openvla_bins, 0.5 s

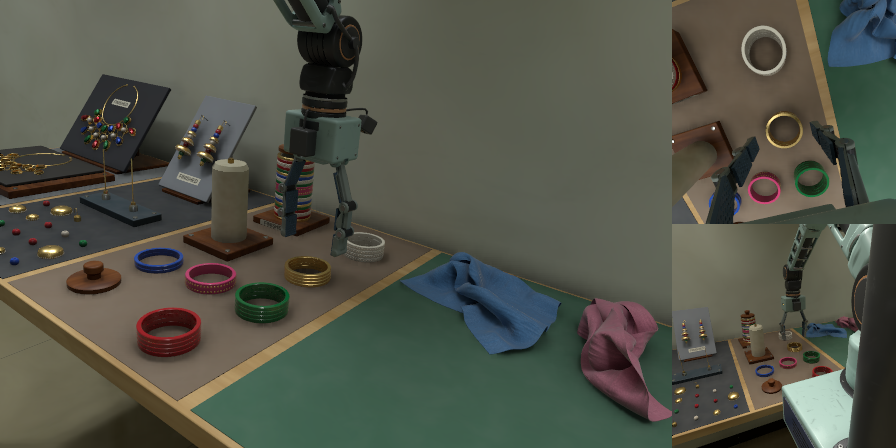R -35 15 790, -9 94 34, 78 28 -56, 89. Base. Camera 355, 9 -94 -34

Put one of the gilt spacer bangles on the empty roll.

123 148 134 127 128 127 164 128 128 128
